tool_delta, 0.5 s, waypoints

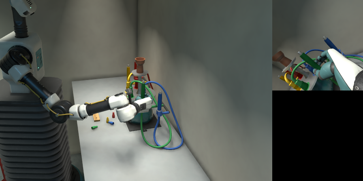R 41 668 1284, -9 14 99, 100 0 9, 15, tips 14 33 124, 23 63 125, 5 63 125, -10 43 56, -22 42 51. Base. Camera 922, 0 44 90, 100 -1 0

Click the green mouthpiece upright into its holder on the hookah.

R485499502500500500486t502526490i498487495m500487494r500499500l500500500 B500500500
